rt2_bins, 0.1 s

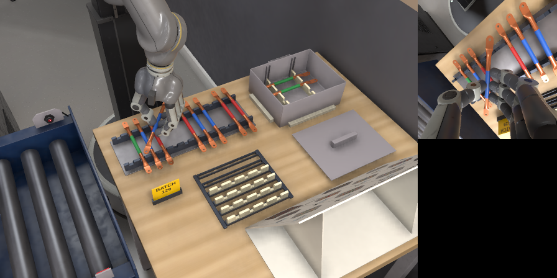R 493 -122 931, -9 -11 -99, 64 75 -14, 3, tips 0 -14 175, 30 13 178, 0 13 178, -30 13 178. Base. Camera 1222 -352 1714, -58 30 -75, 47 88 -1

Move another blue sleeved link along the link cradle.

0 128 132 125 128 128 157 255 128 128 128 128 128 128 128 128 128 128 128 128 128 128 128
